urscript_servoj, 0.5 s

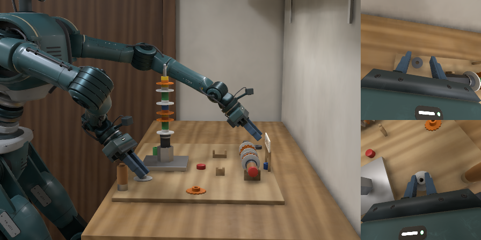R joints 74 31 -121 126 -164 93 126, 396 -142 32, 69 -17 -71, -24 -97 0, 21. L joints 81 22 -115 41 -95 23 27, 751 256 62, 69 -6 -72, -10 -99 -2, 49. Torso joints 360. Base. Camera 608 -1625 453, -7 98 -18, 100 7 0
servoj([1.2986, 0.5439, -2.1167, 2.1915, -2.8645, 1.6315, 2.1985]) # right
rq_move(207) # right
servoj([1.4181, 0.3909, -2.0110, 0.7214, -1.6552, 0.4079, 0.4781]) # left
rq_move(142) # left
set_torso([0.360])
set_base([0.000, 0.000, 0.0000])

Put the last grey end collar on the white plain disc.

servoj([1.3319, 0.5562, -2.0947, 2.2301, -2.8270, 1.6503, 2.1826]) # right
rq_move(255) # right
set_base([0.000, 0.000, 0.0001])
